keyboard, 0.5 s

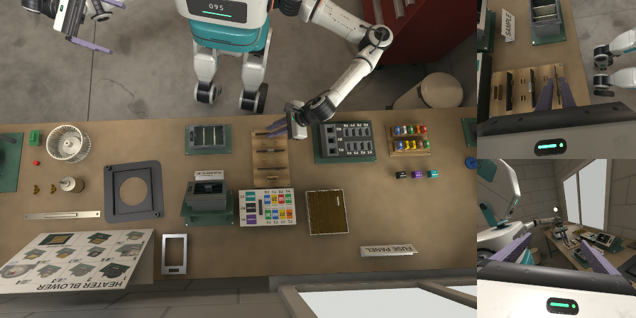R -380 755 570, 94 7 -33, -34 33 -88, 128. L 119 1047 336, -54 84 -1, -4 -1 100, 18. Base. Camera 1095, 0 98 21, 100 0 0

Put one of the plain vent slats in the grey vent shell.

L> f12
